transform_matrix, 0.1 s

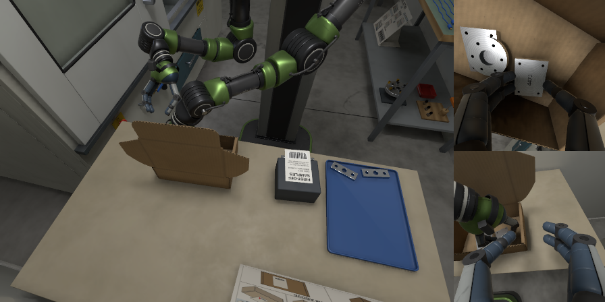R 454 -396 956, 82 0 -57, 0 -100 0, 44, tips 0 -31 145, 12 30 147, -12 30 147. L 514 -300 830, -1 2 -100, 40 -91 -2, 43, tips 0 31 145, 12 -30 147, -12 -30 147. Base. Camera 916 -29 1472, -55 -18 -82, -25 97 -4
right matrix: 0.574 -0.003 0.819 0.454 -0.002 -1.000 -0.002 -0.396 0.819 -0.001 -0.574 0.956; gripper: 0.044; thumb: 0.000 -0.031 0.145; index: 0.012 0.030 0.147; middle: -0.012 0.030 0.147
left matrix: 0.915 0.404 -0.007 0.514 0.404 -0.915 0.016 -0.300 0.000 -0.017 -1.000 0.830; gripper: 0.043; thumb: 0.000 0.031 0.145; index: 0.012 -0.030 0.147; middle: -0.012 -0.030 0.147
base: 0.000 0.000 0.000

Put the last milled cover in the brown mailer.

right matrix: 0.574 -0.003 0.819 0.454 -0.002 -1.000 -0.002 -0.396 0.819 0.000 -0.574 0.956
left matrix: 0.915 0.404 -0.007 0.513 0.404 -0.915 0.016 -0.300 0.000 -0.018 -1.000 0.830; gripper: 0.048; thumb: 0.000 0.033 0.145; index: 0.012 -0.032 0.147; middle: -0.012 -0.032 0.147
